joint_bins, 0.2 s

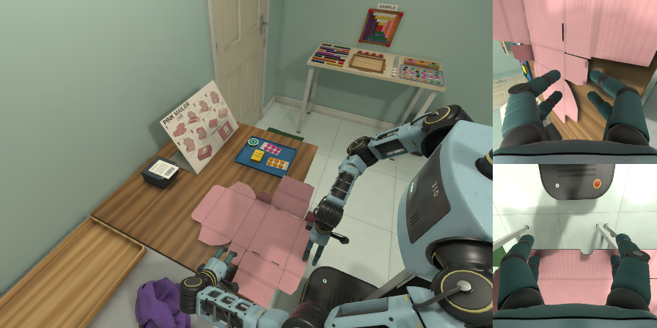R joints 34 22 -85 106 36 -88 -6, 279 -14 770, 0 -1 -100, 2 100 -1, 112, tips 18 -66 131, 19 66 131, -19 66 131, -19 -66 131. L joints 44 25 -41 36 97 -78 -106, 541 191 807, -2 -75 -66, 2 66 -75, 40, tips 19 28 131, 19 -28 131, -19 -28 131, -19 28 131. Torso joints 754. Base. Camera 343 461 1636, 29 -62 -72, -90 -43 0

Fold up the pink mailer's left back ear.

126 127 127 122 126 133 126 255 128 128 128 128 128 128 128 128 128 128 128 128 129 126 128 123 128 129 125 93 128 128 128 128 128 128 128 128 128 128 128 128 128 128 128 128
